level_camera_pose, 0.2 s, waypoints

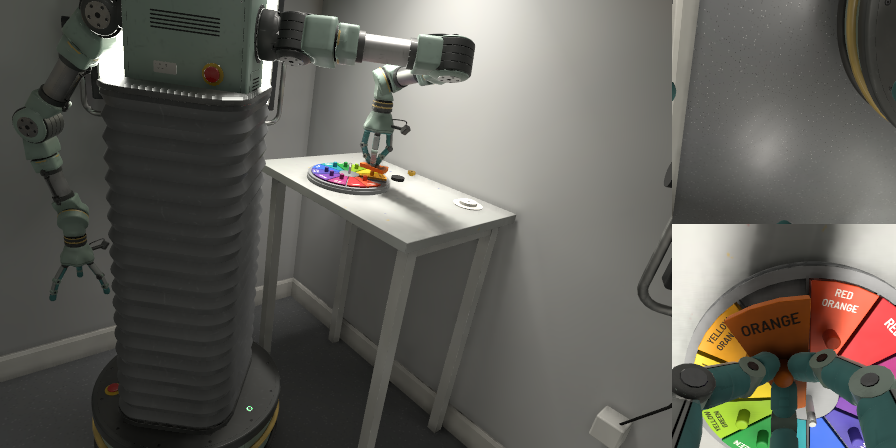R 161 349 1371, 0 100 0, -93 0 -36, 7, tips 0 -12 146, 10 6 146, -10 6 145. L -692 832 1253, 0 100 0, 100 0 -5, 142, tips 0 82 147, 71 -41 147, -71 -41 147. Base. Camera 1288, 5 38 92, 99 -13 0
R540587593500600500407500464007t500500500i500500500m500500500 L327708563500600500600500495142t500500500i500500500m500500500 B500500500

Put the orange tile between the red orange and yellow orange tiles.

R540592592500600500407500462000t500512494i485491491m514491491
